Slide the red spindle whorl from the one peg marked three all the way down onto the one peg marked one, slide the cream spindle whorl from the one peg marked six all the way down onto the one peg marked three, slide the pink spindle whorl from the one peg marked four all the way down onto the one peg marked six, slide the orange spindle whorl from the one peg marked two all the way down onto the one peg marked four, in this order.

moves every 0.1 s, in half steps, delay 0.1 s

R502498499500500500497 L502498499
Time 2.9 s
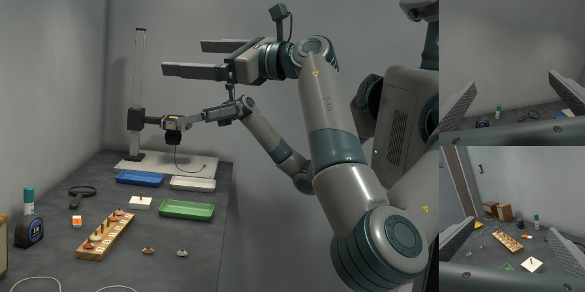C513 R486567625439507421427532560128e592616666 L484513499415507552547468582128e560565405

R499502491504498499500
R494508477513494498497
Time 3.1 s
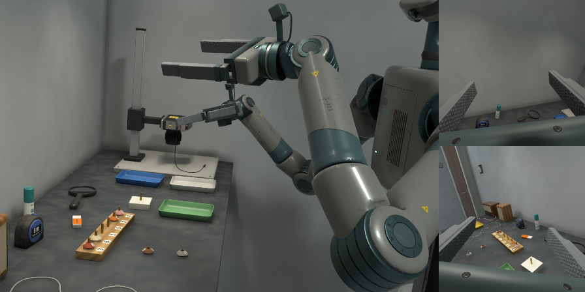C513 R486567624439507421427532560125e592616666 L484513499415507552547468582128e560565405

R484514455521490495500
R472520429525490494497
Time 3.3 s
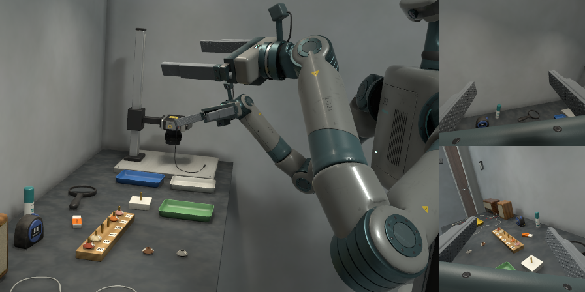C513 R486568622440511421426530560122e591615667 L484513499415507552547468582128e560565405

R462528407525490494500
R456532392525490494500e424480482
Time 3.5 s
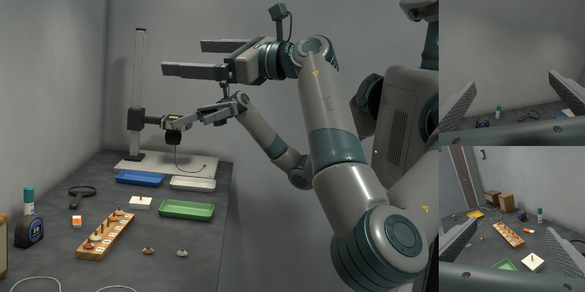C513 R483569616443518420424527559119e588612668 L484513499415507552547468582128e560565405

R452534385525488494500e413480470 L504498499
R449534382525488494495e408480462
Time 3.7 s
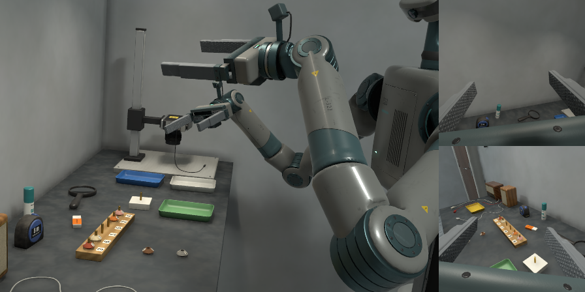C513 R479573607446525419423524559119e582611667 L484513499415507551547468582128e560565405

R448534380525490494500e405478454
R448534380525490494497e405476447
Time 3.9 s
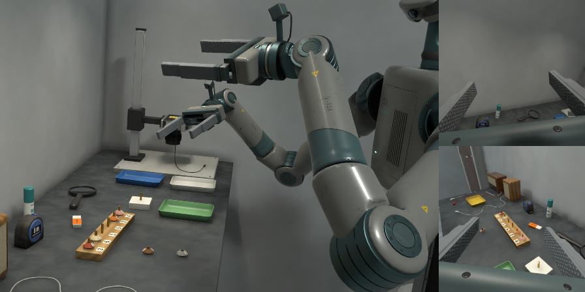C513 R474576597450531420421521558114e575609664 L484513499415507552547468582128e560565405

R448534380527490493500e403474438
R448534380527490493497
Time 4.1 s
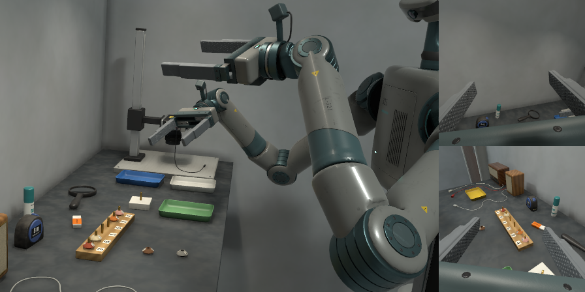C513 R470579587453538421420518557111e567607660 L484513499415507552547468582128e560565405

R448534380525488494500
R448534380525488494497
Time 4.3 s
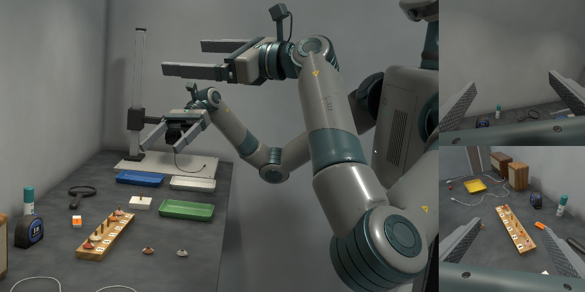C513 R465582576456545422418515555108e559605655 L484513499415507552547468582128e560565405

R449534382525490494500
R449534382525490494497
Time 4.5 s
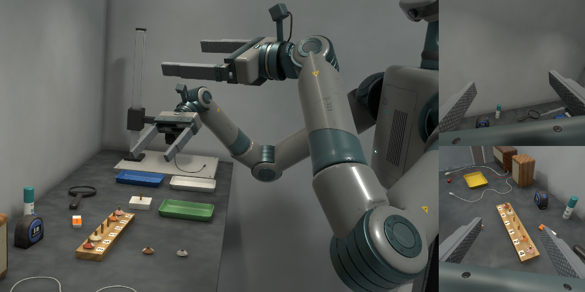C513 R461585566460552424416513553105e551602648 L484513499415507551547468582128e560565405

R449536382525490494500e418460399
R449538382525490494497e421456394
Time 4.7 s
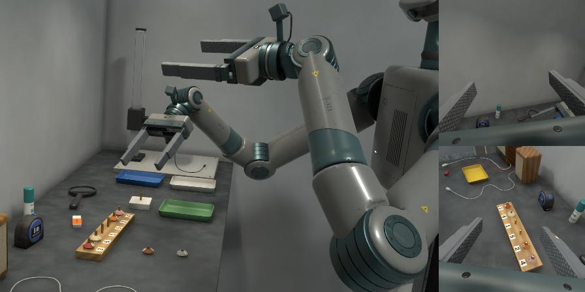C513 R456588556463558427415510552102e544599641 L484513499415507551547468582128e560565405

R450540383525490494500e426452391
R450542386525490494497e432446389
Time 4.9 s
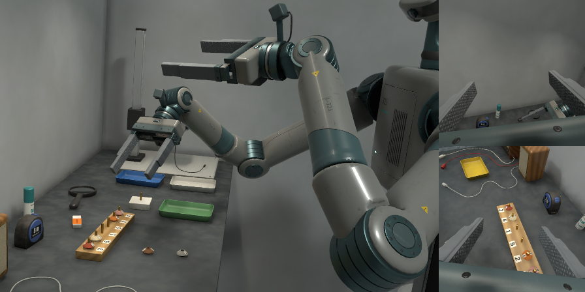C513 R452592546466564430413508549099e538595633 L484513499415507551547468582128e560565405

R452548389525490494500e438444387
R453554394527490496497e446442384
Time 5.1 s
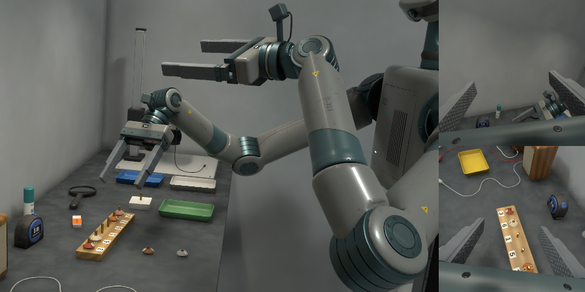C513 R448596537470569434412506547096e532591624 L484513499415507551547468582128e560565405

R459558407527490496500
R467556421527490496497
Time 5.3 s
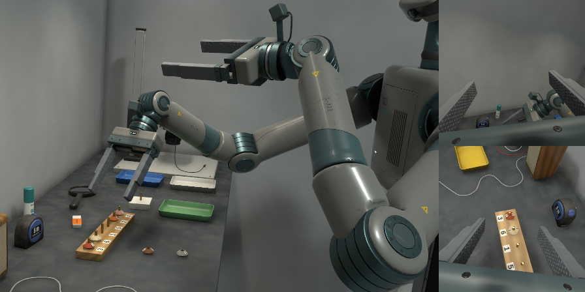C513 R444601528473575439411504544093e527586614 L484513499415507551547468582128e560565405

R476548441525490494500
R484536460525488494500
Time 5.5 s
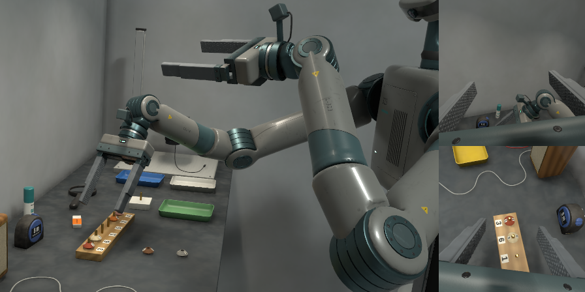C513 R441606521476579444409502542090e524582606 L484513499415507551547468582128e560565405

R492522479521492495500
hold
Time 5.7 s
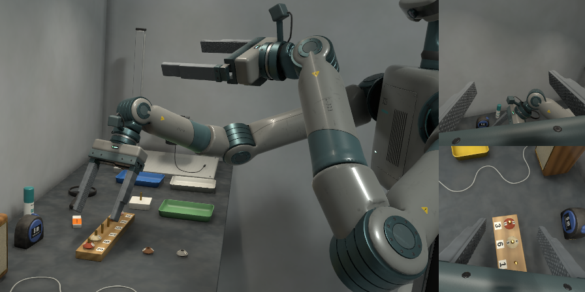C513 R439609518480584449408501539090e522577599 L484513499415507552547468582128e560565405

R500502497
hold
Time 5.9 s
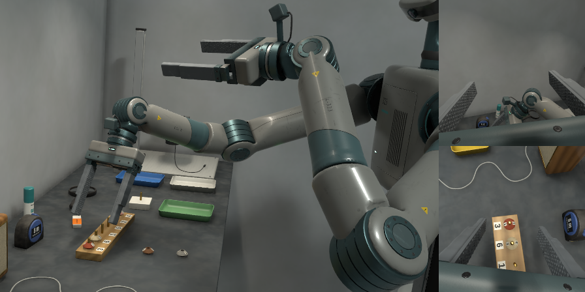C513 R439610517481586452407500538090e520573596 L484513499415507552547468582128e560565405

hold
hold
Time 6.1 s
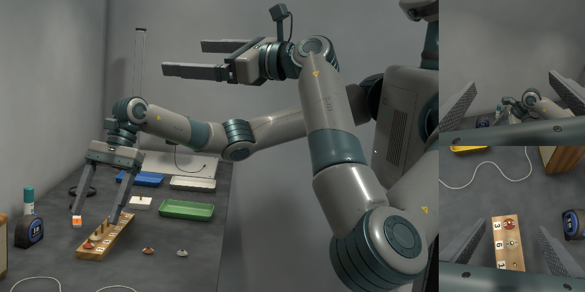C513 R439610517481586452407500538090e520573595 L484513499415507552547468582128e560565405

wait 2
R505496504
hold
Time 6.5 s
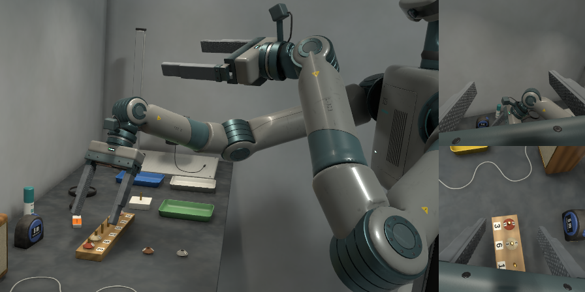C513 R439610517481586452407500538090e520573595 L484513499415507552547468582128e560565405

hold
hold
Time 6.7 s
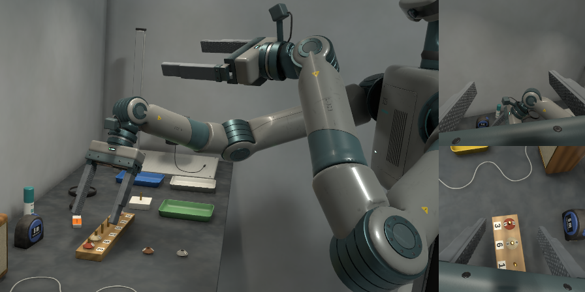C513 R439610517481586452407500538090e520573595 L484513499415507552547468582128e560565405

R503498500500498500460
R500500490500498500460
R497506478500500500460
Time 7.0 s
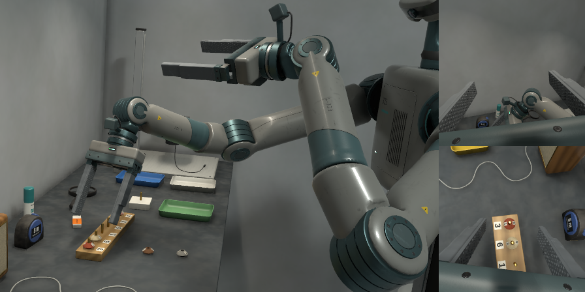C513 R439610517481586452407500538088e520573595 L484513499415507552547468582128e560565405

R494526467498500501485
R493546466
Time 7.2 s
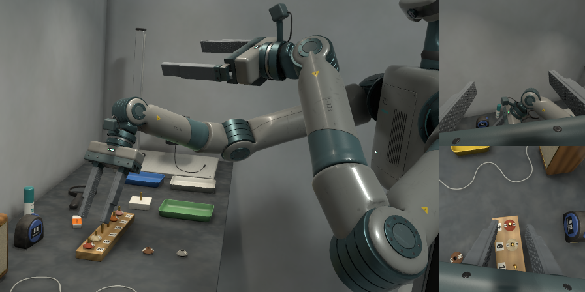C513 R439610515481586452407500537048e520573594 L484513499415507552547468582128e560565405

R496556476
R499556488501500502491
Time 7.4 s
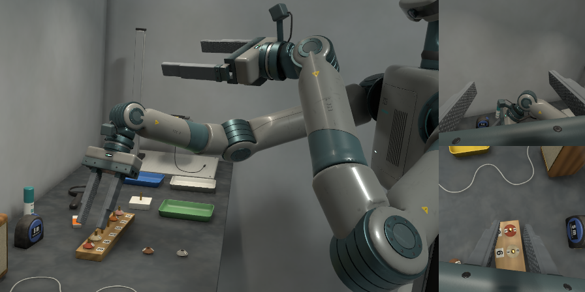C513 R438614512481586452407500537042e521573591 L484513499415507552547468582128e560565405

R500544497
R502530503
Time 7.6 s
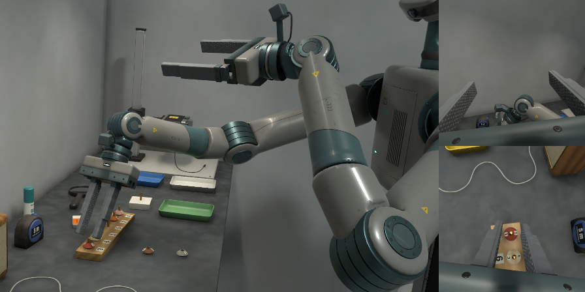C513 R437619510481586452407500537033e521574589 L484513499415507552547468582128e560565405

R502514503
hold
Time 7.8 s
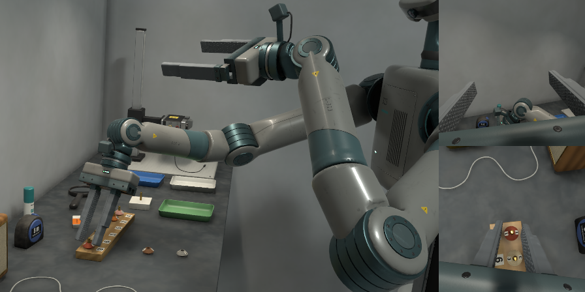C513 R437622510481586452407500537033e522575589 L484513499415507552547468582128e560565405

hold
R501498502498500501495
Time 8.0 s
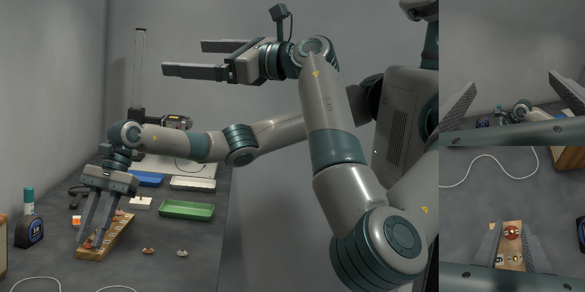C513 R437623510481586452407500537033e522575589 L484513499415507552547468582128e560565405

hold
hold
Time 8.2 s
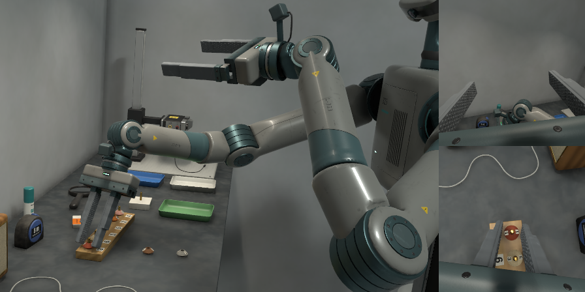C513 R437623510480586452407500537028e522575589 L484513499415507552547468582128e560565405

hold
R504498502500500500494
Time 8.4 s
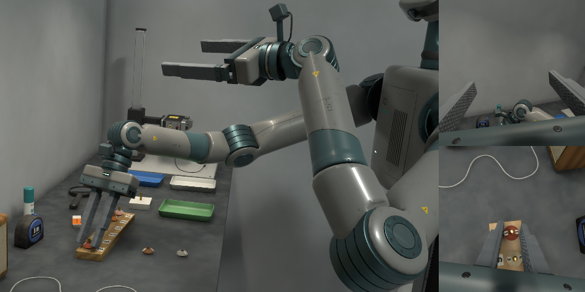C513 R437623510480585452407500537028e522576589 L484513499415507552547468582128e560565405

hold
hold
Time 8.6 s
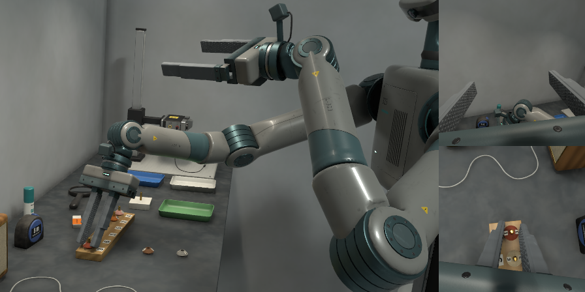C513 R437623510480585452407500537025e522576589 L484513499415507552547468582128e560565405

hold
R502490503
R502482503
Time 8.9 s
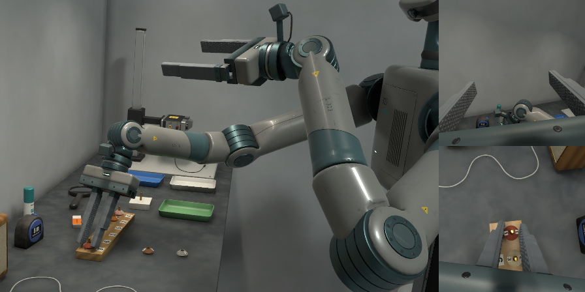C513 R437623510480586452407500537025e522576589 L484513499415507552547468582128e560565405

R501472502
R504464502
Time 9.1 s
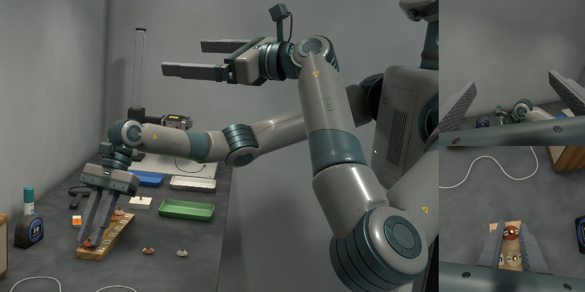C513 R437622510480586452407500537025e522575589 L484513499415507552547468582128e560565405

R504458502
R503456505e494484495
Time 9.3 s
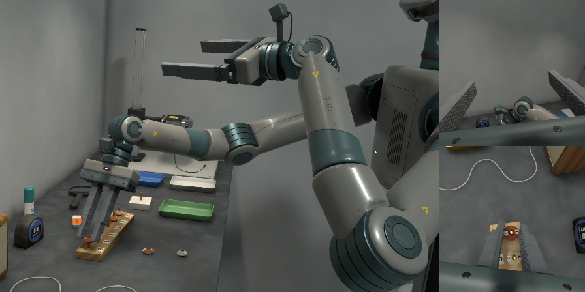C513 R437619510480586452407500537025e521574589 L484513499415507552547468582128e560565405

R503460515
R507468531
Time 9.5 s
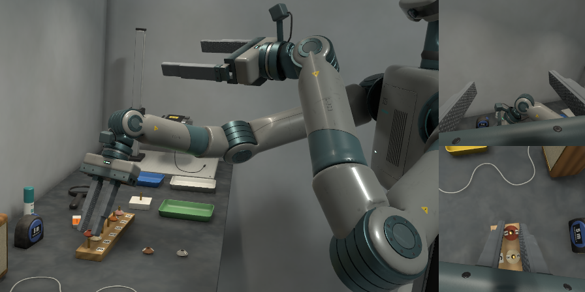C513 R438615511480586452407500537025e521573590 L484513499415507552547468582128e560565405

R510480566
R515492595
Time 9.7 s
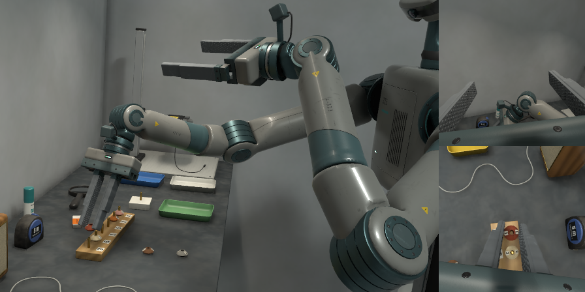C513 R438613513480586452407499537025e521573591 L484513499415507552547468582128e560565405

R516502603
R515506592
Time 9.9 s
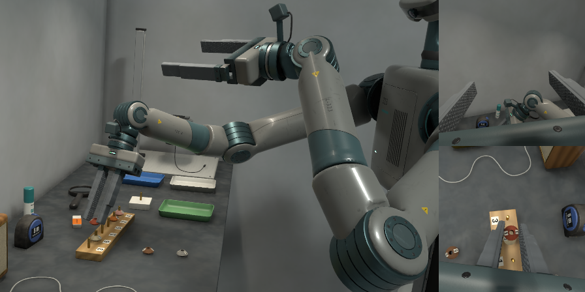C513 R439613522480586452407499538025e521575598 L484513499415507552547468582128e560565405

R512514562
R507518534
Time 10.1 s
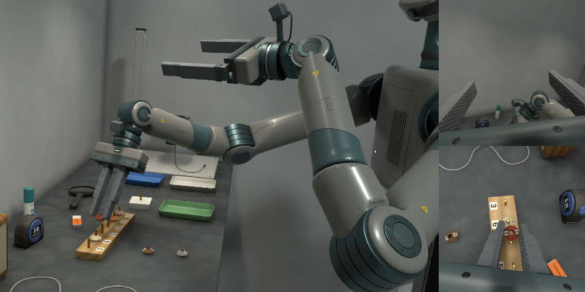C513 R440613529480585452407499537025e522578605 L484513499415507552547468582128e560565405

R505516514
hold
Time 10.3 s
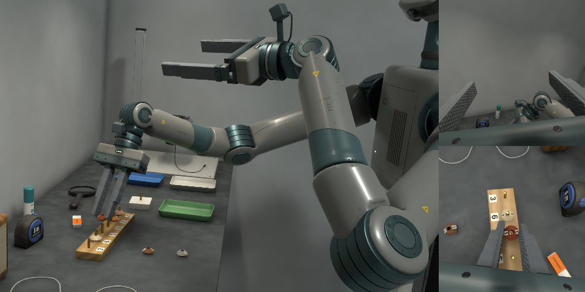C513 R440615532480585452407500537025e523579608 L484513499415507552547468582128e561565405

hold
hold
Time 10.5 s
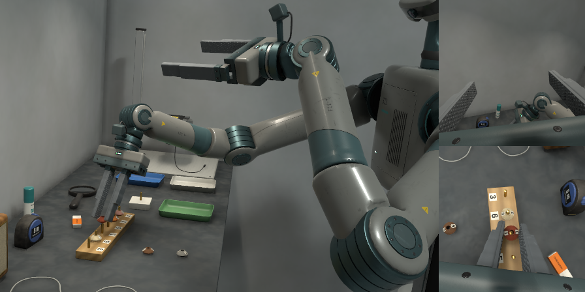C513 R440616532480586452407500537025e523580608 L484513499415507552547468582128e561565405

hold
R503500500
R503504500
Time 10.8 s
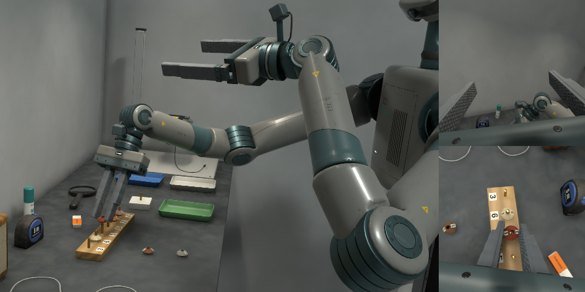C513 R440616532480586452407500537025e523580608 L484513499415507552547468582128e561565405

R503506500
R501508502
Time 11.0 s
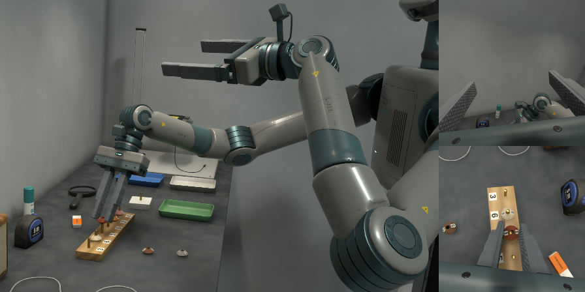C513 R440617532480586452407500537025e523580608 L484513499415507552547468582128e561565405

R501512502
R501518502e504510488
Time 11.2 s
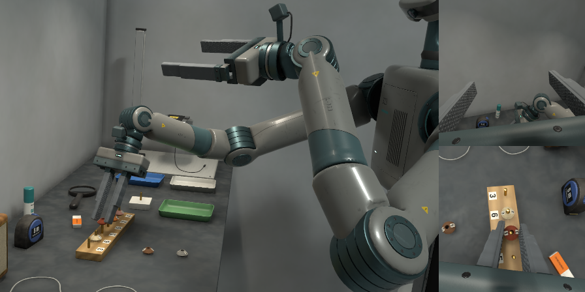C513 R440618532480586452407500537025e524580608 L484513499415507552547468582128e561565405

R503522500
R503522500
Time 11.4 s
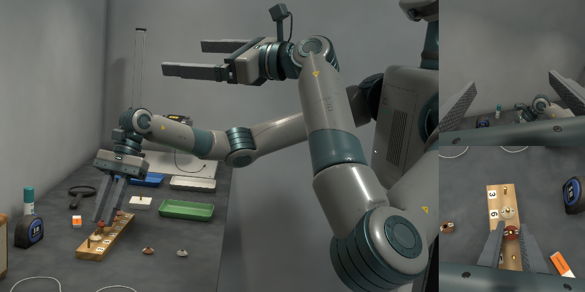C513 R440619532481586452407500537025e524581608 L484513499415507552547468582128e561565405

R501520502
R502516503
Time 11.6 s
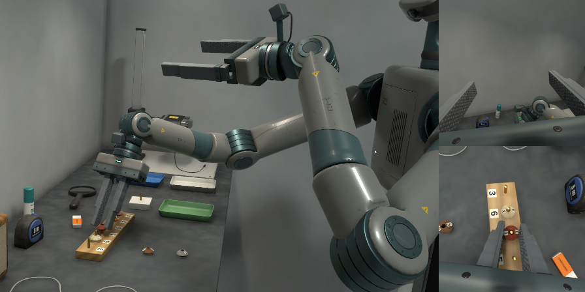C513 R440621532480586452407500537025e524582607 L484513499415507552547468582128e560565405

hold
hold
